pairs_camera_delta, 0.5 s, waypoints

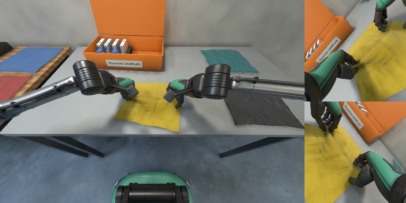R 93 -4 440, 0 58 81, -34 -76 55, 45, tips 15 17 124, 21 77 125, 4 78 125, -13 78 122, -28 80 109. L -100 -13 452, 0 59 80, -35 75 -56, 0, tips 16 -47 121, 20 -58 125, 4 -54 124, -13 -52 122, -28 -53 109. Base. Head 0 38. Camera 369, 0 -60 -80

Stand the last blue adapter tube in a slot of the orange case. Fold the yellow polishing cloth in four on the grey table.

R: position x=-2 y=+1 z=+0 rotation rx=-0.6 ry=+0.1 rz=-0.1 grip=+7 thumb thumb_x=+0 thumb_y=-4 thumb_z=+0 index index_x=+0 index_y=+3 index_z=+0 middle middle_x=+0 middle_y=+3 middle_z=+0 ring ring_x=+0 ring_y=+3 ring_z=+0 little little_x=+0 little_y=+3 little_z=+0 | L: position x=-1 y=+3 z=+3 rotation rx=-0.4 ry=-0.5 rz=+0.5 thumb thumb_x=+4 thumb_y=-24 thumb_z=-13 index index_x=+0 index_y=+17 index_z=-7 middle middle_x=+0 middle_y=+7 middle_z=-3 ring ring_x=+0 ring_y=-1 ring_z=+0 little little_x=+0 little_y=-1 little_z=+0 | base forward=-1 left=-1 turn_left=+0.0 | head pan=+0.1 tilt=+0.0
